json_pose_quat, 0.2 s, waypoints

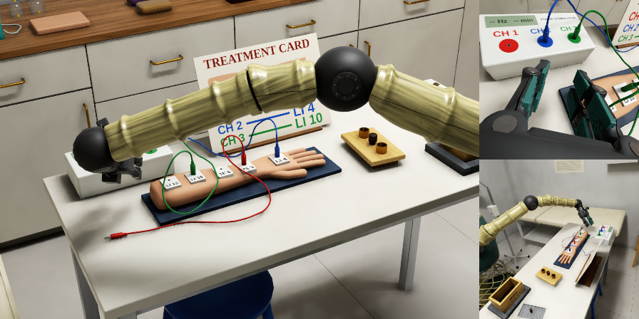R 1015 -391 108, 1 -77 -63, -100 0 -1, 38. Camera 611 880 885, 10 -86 -51, -99 -10 -3
{"arm": {"position": [1.015, -0.391, 0.108], "rotation": [0.299, 0.638, -0.640, 0.308], "gripper": 0.038}}

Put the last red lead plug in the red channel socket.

{"arm": {"position": [0.996, -0.356, 0.104], "rotation": [0.260, 0.576, -0.747, 0.206]}}
